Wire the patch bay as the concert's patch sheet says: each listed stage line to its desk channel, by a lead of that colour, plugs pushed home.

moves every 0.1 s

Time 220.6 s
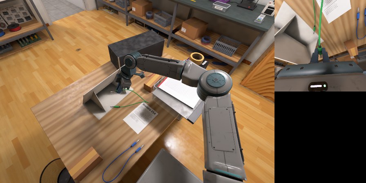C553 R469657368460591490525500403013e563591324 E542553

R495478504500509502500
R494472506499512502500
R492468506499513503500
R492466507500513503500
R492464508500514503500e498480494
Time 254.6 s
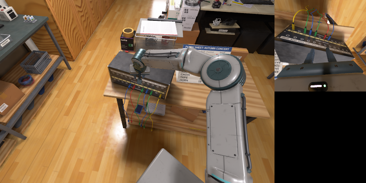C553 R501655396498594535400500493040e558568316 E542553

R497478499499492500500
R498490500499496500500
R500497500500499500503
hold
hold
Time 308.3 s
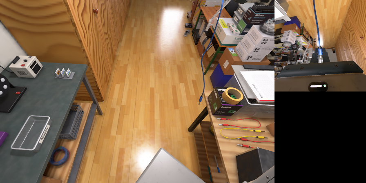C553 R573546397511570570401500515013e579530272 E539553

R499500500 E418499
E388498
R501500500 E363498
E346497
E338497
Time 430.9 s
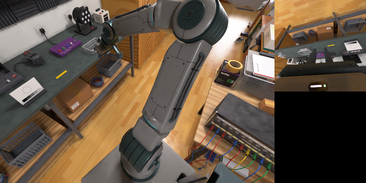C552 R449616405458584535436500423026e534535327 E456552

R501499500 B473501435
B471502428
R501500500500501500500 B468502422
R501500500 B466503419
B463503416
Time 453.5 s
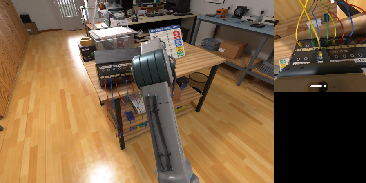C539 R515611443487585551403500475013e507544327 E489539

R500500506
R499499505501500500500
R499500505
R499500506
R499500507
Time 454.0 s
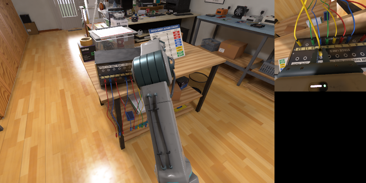C539 R514611446487584552403500474013e507546330 E489539

R498499507
R498499505
R498498506
R498499507
R498499507
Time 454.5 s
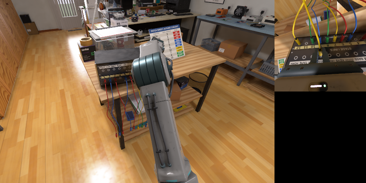C539 R513611449487585551403500475013e507548332 E489539

R498499507
R498499508501500501500
R497499510
R497499511
R497499511
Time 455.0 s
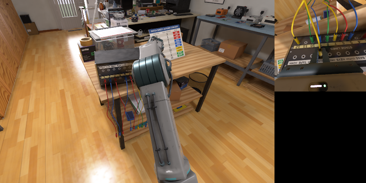C539 R513611451487585550403500475013e507551335 E489539

R497499510
R497499510
hold
hold
hold
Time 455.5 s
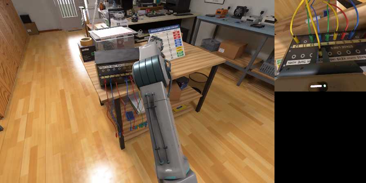C539 R512611453486586550403499475013e507552337 E489539

hold
R498499505503500500510
R499499502
hold
R501499497
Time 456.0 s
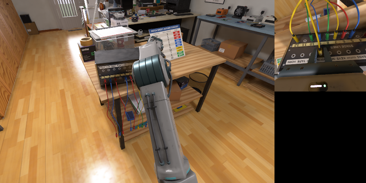C539 R512611453487584552403500475023e507551336 E489539

R502494493
R504487486500500501500
R508478470500502503500
R512475456499505506503
R516477442499509511500e510461448
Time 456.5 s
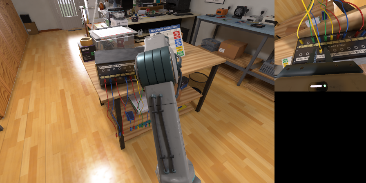C539 R515603441484584553403496478026e509541324 E489539

R518487436498512515500
R518500433496514517500
R519511434493514518500
R518526438490513518500
R518539444488512516500
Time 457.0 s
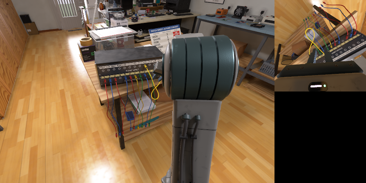C539 R525607404471581550407463505026e520526297 E489539

R516550452487512515500
R514557460487514514500
R511563470487517514500
R508567480488520515500e495514539
R506570490490522516500e495522551
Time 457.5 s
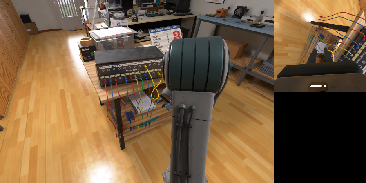C539 R531639388462582543427445541026e522528304 E489539

R504570498491524517500e498529558
R504570502491525517500
R503569503491525517500
R503569503491525518500
R503569503491525518500
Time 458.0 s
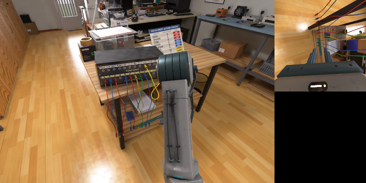C539 R533675389458576549474438574026e524548335 E489539

R502569504491525519500
R501569507491525519500
R500568513491526521500
R499566520491528522500
R497561529491530523500
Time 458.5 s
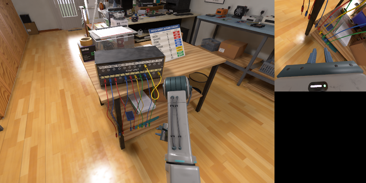C539 R533712395456569557534454582026e536582357 E489539

R495556537492532524500
R493549544494533525500
R492544549496532525500
R492539550497530524500
R493535546498528522500
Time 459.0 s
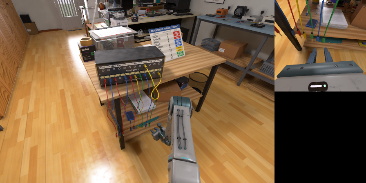C539 R530737418465557574586488549026e547613362 E489539

R495524535499521516500
R497514523500513510500
R498505513501506505500
hold
hold
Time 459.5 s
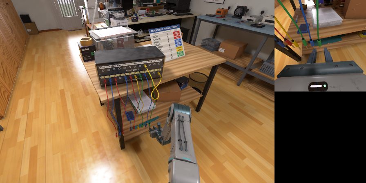C539 R529743426471553580594501534026e548625362 E489539

R500499501
hold
hold
R499502505500500500505
R497503511
R495502516
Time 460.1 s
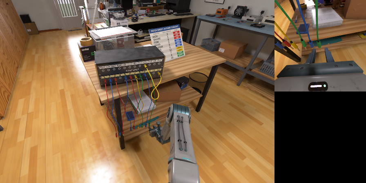C539 R528744429471553580594500534031e548626362 E489539

R494500518
R493500517
R494500514
R496500509
R498500505500500500469
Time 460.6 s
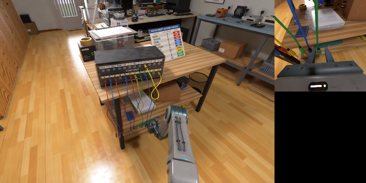C539 R525744436471553579594500534031e545628362 E489539

hold
R500499501
hold
R502499500501500499500
R508496499501499497500
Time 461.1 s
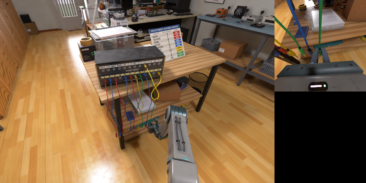C539 R526743436471553580594499534013e545628362 E489539

R517491497501496494500
R531483492502492488500
R543477484503487482500
R547472472503481478500
R544470461504477476500e505460498
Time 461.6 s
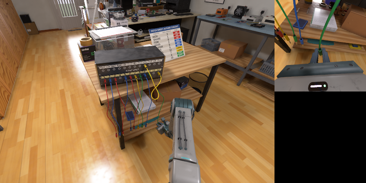C539 R545732427470558576579472554013e550615362 E489539

R535471450504474477500
R525472442504471477500
R519470439504470478500
R514466441505469478500
R511457448506469478500
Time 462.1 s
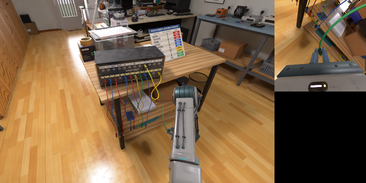C539 R556715397460567562525443578013e549595359 E489539

R508448457506470478500
R505440470507473479500e475444484
R502435481507475481500
R500432490507477482500
R499431495506479483500
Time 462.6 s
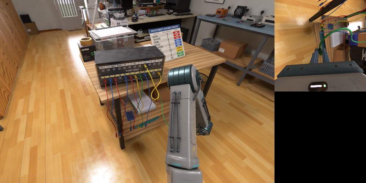C539 R559682385460575552468435569013e538566349 E489539

R498431497506480483500e473444460
R498430498506479484500e475448455
R498430498506479484500e479453451
R499430499506479484500e483458448
R497431503506479485500e487464449
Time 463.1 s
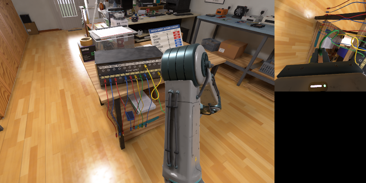C539 R558649384464580547432443546013e526539325 E489539

R496432510507479485500e490471452
R493435520508481485500e492479461
R490438530508483486500e492487473
R487445541508485487500
R485452549509487488500
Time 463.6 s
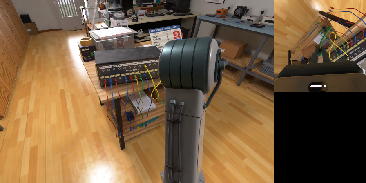C539 R553614399471583547408462509013e521529307 E489539

R483462556509488487500
R483472561509488486500
R481486565507488485500e484522537
R482498566506488485500e484530544
R482510562504488486500
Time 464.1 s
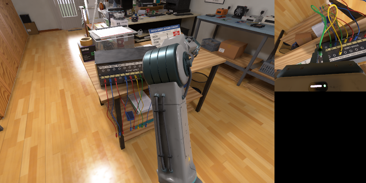C539 R545605432482584551402488484013e514539322 E489539

R485517555503490488500
R490516540502493491500
R494512525501496494500
R499505511501498497500
R500502504
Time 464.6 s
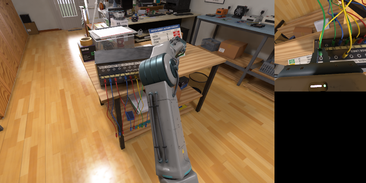C539 R541610447487585551403500475013e512551336 E489539

hold
hold
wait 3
R499500502
R499501505501500501500
R499501506
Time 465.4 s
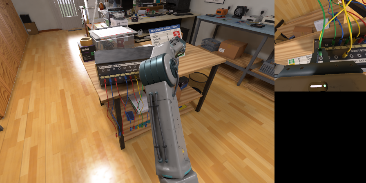C539 R540611448487585551403500474013e513551337 E489539

R499500506502500501500
R498500506
R499501506
R499501506501500500500
R499500505
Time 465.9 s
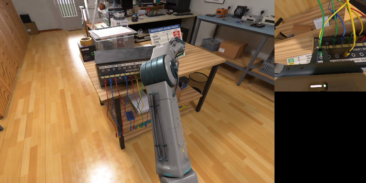C539 R540611451486583553403500474013e513553339 E489539

R498499505
R498500506
R498500506
R498500505
R499500505
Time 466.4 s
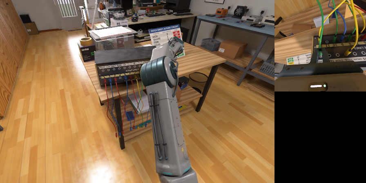C539 R539611454486583553403500474013e514555341 E489539

R498500507
R498500508
R498500508
R498500508
R497500509
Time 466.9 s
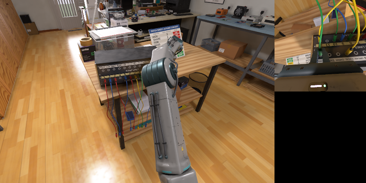C539 R539611456486584552403500474013e515558343 E489539

R497500511
R496500513
R496500513
R496500512
R497500511502500501500
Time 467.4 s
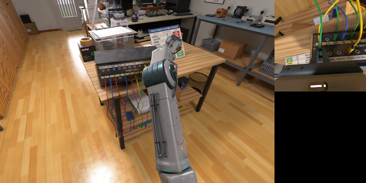C539 R538611459486584552403500474013e516560346 E489539

hold
hold
R498500505503500500510
R499500502
R500501499
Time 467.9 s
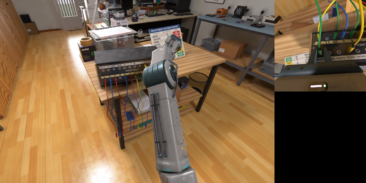C539 R537611459486584553403500474023e516560345 E489539

R502498497501501501500
R502494494e496494495
R504488486e495487489
R508479470500502503500e495473476
R512474455500504506503
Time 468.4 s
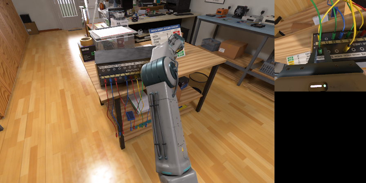C539 R539606453485583554403498476023e514554339 E489539

R514478442499508511500
R514487435497511515500
R513500432495512517500e508465452
R511512432492511518500e509473458
R507527436489510517500e510481469
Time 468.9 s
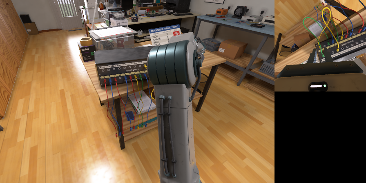C539 R546602420473580553404472494026e517533315 E489539

R505539441487510516500e509488480
R501550449486511514500e505496493
R499557456486512513500e503503506
R497562466486514514500e501509519
R496566476487517514500e500516530
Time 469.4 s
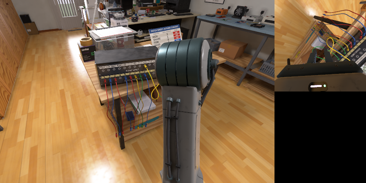C539 R546628394462582542417449523026e520532313 E489539

R493568487488520515500e500524539
R492569494490522516500e502531545
R492569498490522516500e505536548
R491569499490522516500e508541548
R491569500489522517500e510546546
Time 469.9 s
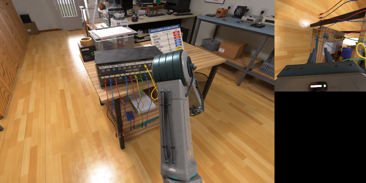C539 R542664391455578543451438561026e522549336 E489539

R491569500489522517500e513552544
R491569501489521517500e515555540
R490568503489521518500e519556535
R489567508488523519500e519560530
R487565515488526520500
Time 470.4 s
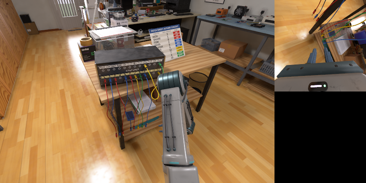C539 R537701392448571547501445584026e530578356 E489539

R484562524488528521500
R482558533488530523500
R480551541489531524500
R480546547491531523500
R481540548492529523500
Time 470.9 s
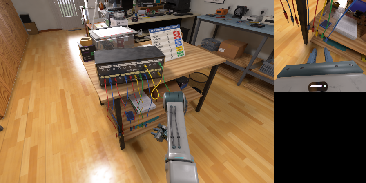C539 R527730410449561561562476575026e540609363 E489539

R483536545494527521500
R487525535496520516500
R491515523498512510500
R496506512499506505500
hold
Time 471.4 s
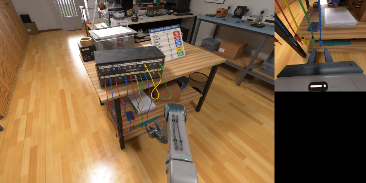C539 R521743425456553572585501552026e543626362 E489539

hold
hold
hold
hold
R500501506500500500505e496502500
R499502512e495505500
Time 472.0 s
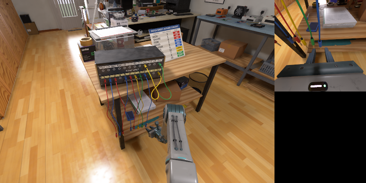C539 R521744427456553572586501552031e542626363 E489539

R495502516e495506500
R492501516e494505500
R491500515501500499500
R493499512
R495500508
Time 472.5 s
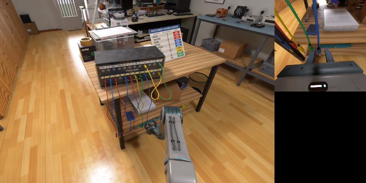C539 R518744434456553573586500552031e539629363 E489539

R497499505500500500469
R498500502
R501499501
R508496499501499498500
R517491497502497495500
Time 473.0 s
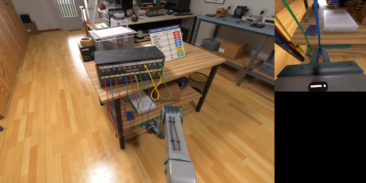C539 R519743435456553573585498553013e539629363 E489539

R532483491504493489500
R544476484506489485500
R548470472507485481500
R544469461506482479500e505459499
R535469450506479479500e499459498
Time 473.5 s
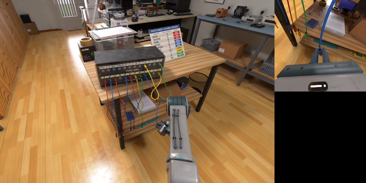C539 R541729421457560568564467570013e544612363 E489539

R526470443505477480500e496462497
R519466442505475480500
R515460445505475480500
R511451454506475480500
R508443465507476481500
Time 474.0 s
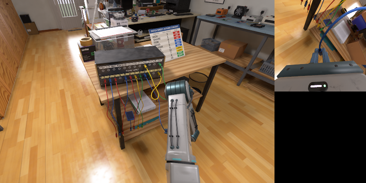C539 R550707393454570555513444582013e540589359 E489539

R504436478507478482500e475441479
R502432488506480484500e473440473
R500430494506481485500e474440467
R501430497506482485500e477442461
R500430498506482485500e479446456
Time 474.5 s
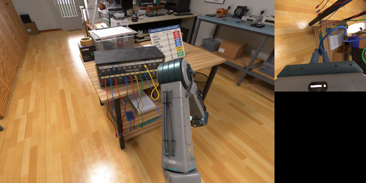C539 R551671388458577548469438572013e527558344 E489539

R500430498506482486500e482450452
R500430498506482486500e486455449
R499429500506482486500e489459447
R496429503506483487500e492465447
R493430506507484488500e495471448
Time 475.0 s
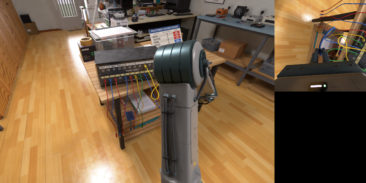C539 R550634388463582544434444550013e520534317 E489539

R488432510508485489500e498476451
R483433514509486490500e501481455
R479435518510489491500e503485460
R475437522511490491500
R469442526512490490500
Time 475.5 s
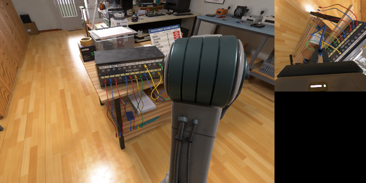C539 R540600397468580551416452523013e520525294 E489539

R463449529512490489500
R454464531510489487500
R446481533509488486500
R441500534507488485500
R442514532505489485500e464513524
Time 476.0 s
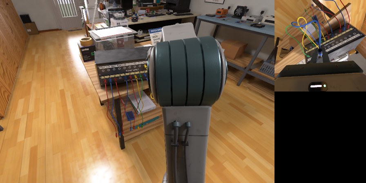C539 R517588412476579557405470500013e514525294 E489539

R445525532503488486500
R449532533502488486500
R459538533502489487500
R468540530502490488500
R480532522501492491500
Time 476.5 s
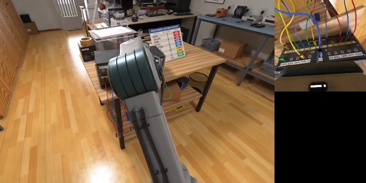C539 R491607431485582555403497478013e496537311 E489539

R489520514501495494500
R497509506
R500503502500499500500
hold
hold
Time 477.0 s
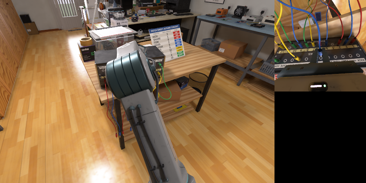C539 R490611433486582555403500474013e493540315 E489539

hold
hold
hold
hold
hold
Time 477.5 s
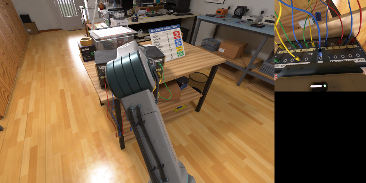C539 R490611433485582555403500474013e493540315 E489539

hold
hold
hold
hold
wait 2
R500500502
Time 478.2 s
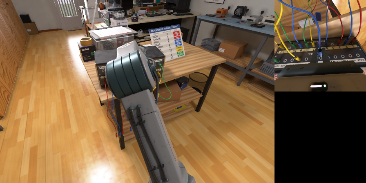C539 R490611433485582555403500474013e493540315 E489539

R500501504
R499501505501500500500
R499501506
R499500506
R500501506
